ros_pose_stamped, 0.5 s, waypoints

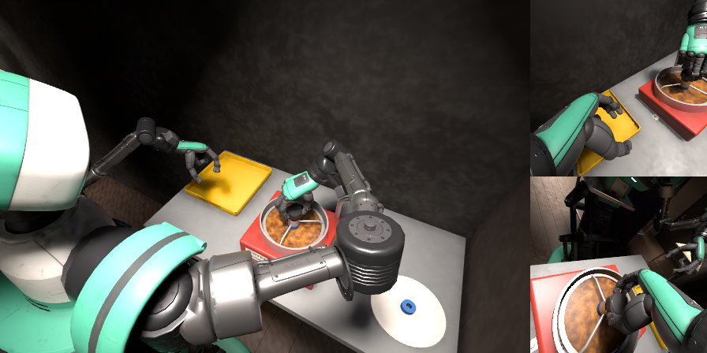R 450 -227 163, 1 0 -100, -59 80 0, 37, tips 16 21 124, 25 72 125, 6 74 125, -10 43 56, -22 42 51. L 429 71 205, -12 -39 -91, -96 26 1, 52, tips 15 -13 124, 24 -80 125, 6 -80 125, -10 -40 66, -22 -39 60. Base. Camera -40 -416 804, 63 37 -69, 49 -87 -2
right_pose: {position: {x: 0.4495, y: -0.2273, z: 0.1633}, orientation: {x: -0.313, y: 0.950, z: 0.001, w: 0.006}}
right_gripper: {position: 0.0373}
right_thumb: {thumb_x: 0.0162, thumb_y: 0.0209, thumb_z: 0.1241}
right_index: {index_x: 0.0247, index_y: 0.0720, index_z: 0.1251}
right_middle: {middle_x: 0.0060, middle_y: 0.0744, middle_z: 0.1254}
right_ring: {ring_x: -0.0105, ring_y: 0.0432, ring_z: 0.0557}
right_little: {little_x: -0.0221, little_y: 0.0421, little_z: 0.0511}
left_pose: {position: {x: 0.4293, y: 0.0712, z: 0.2054}, orientation: {x: 0.595, y: -0.776, z: 0.123, w: 0.170}}
left_gripper: {position: 0.0517}
left_thumb: {thumb_x: 0.0151, thumb_y: -0.0134, thumb_z: 0.1243}
left_index: {index_x: 0.0237, index_y: -0.0800, index_z: 0.1253}
left_middle: {middle_x: 0.0059, middle_y: -0.0801, middle_z: 0.1253}
left_ring: {ring_x: -0.0098, ring_y: -0.0400, ring_z: 0.0659}
left_little: {little_x: -0.0215, little_y: -0.0388, little_z: 0.0598}
base: {forward: 0.0000, left: 0.0000, turn_left: 0.000}

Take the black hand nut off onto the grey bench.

right_pose: {position: {x: 0.4523, y: -0.2262, z: 0.1691}, orientation: {x: -0.691, y: 0.723, z: 0.001, w: -0.001}}
right_gripper: {position: 0.0222}
right_thumb: {thumb_x: 0.0172, thumb_y: 0.0529, thumb_z: 0.1141}
right_index: {index_x: 0.0217, index_y: 0.0560, index_z: 0.1211}
right_middle: {middle_x: 0.0060, middle_y: 0.0569, middle_z: 0.1195}
right_ring: {ring_x: -0.0107, ring_y: 0.0435, ring_z: 0.0555}
right_little: {little_x: -0.0214, little_y: 0.0414, little_z: 0.0514}
left_pose: {position: {x: 0.4296, y: 0.0713, z: 0.2056}, orientation: {x: 0.594, y: -0.776, z: 0.124, w: 0.170}}
left_gripper: {position: 0.0521}
left_thumb: {thumb_x: 0.0152, thumb_y: -0.0131, thumb_z: 0.1243}
left_index: {index_x: 0.0237, index_y: -0.0793, index_z: 0.1252}
left_middle: {middle_x: 0.0058, middle_y: -0.0803, middle_z: 0.1254}
left_ring: {ring_x: -0.0107, ring_y: -0.0401, ring_z: 0.0661}
left_little: {little_x: -0.0213, little_y: -0.0388, little_z: 0.0599}
base: {forward: -0.0001, left: 0.0001, turn_left: 0.000}
